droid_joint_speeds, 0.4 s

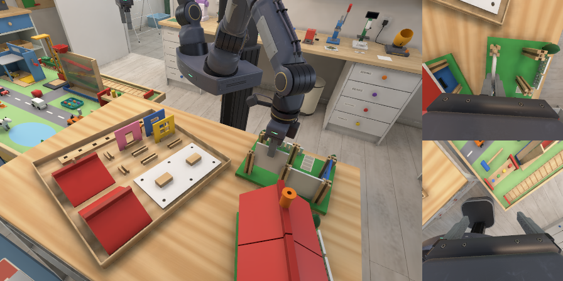R joints -9 6 -4 111 -21 67 14, 374 -242 1049, 0 0 -100, 0 -100 0, 110. L joints 52 32 -30 76 13 57 -141, 213 687 903, 1 -1 -100, -86 -51 0, 5. Torso joints 527. Base. Camera 620 1011 1345, -40 -65 -65, -87 49 4

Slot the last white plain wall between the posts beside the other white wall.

[0.00, 0.00, 0.00, 0.00, 0.00, 0.00, 0.00, 0.00, 0.09, 0.18, 0.08, 0.02, 0.07, -0.20, -0.04, 1.00, 0.000, 0.000, 0.000, 0.000]
